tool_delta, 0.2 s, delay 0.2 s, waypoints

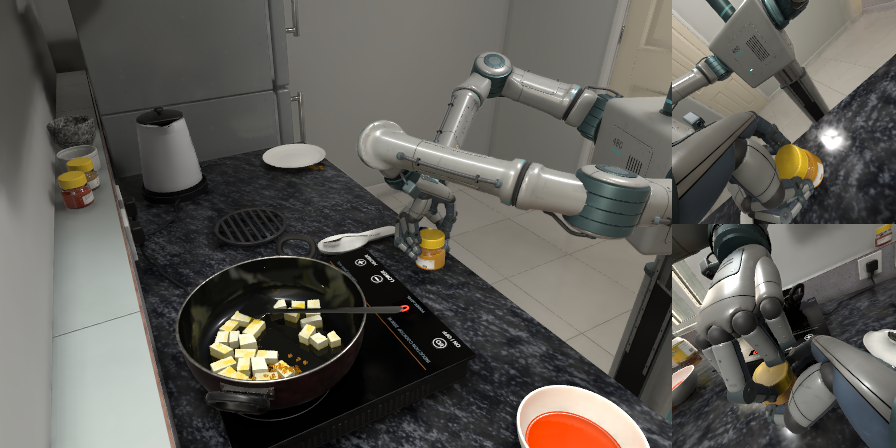R 165 514 777, 26 48 -84, -96 3 -28, 46, tips 13 14 123, 24 75 123, 6 77 123, -8 29 64, -17 31 56. L 169 481 776, 0 100 1, -92 0 -40, 43, tips 16 -18 122, 24 -75 123, 7 -75 123, -7 -29 64, -17 -31 56. Camera 592, -1 50 86, 100 3 0

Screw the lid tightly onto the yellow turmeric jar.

R501500499500500500485t509547480i497475493m501475490r500499499l500500500 L499498500499501547485t503455480i498514498m498532485r500500499l500500501
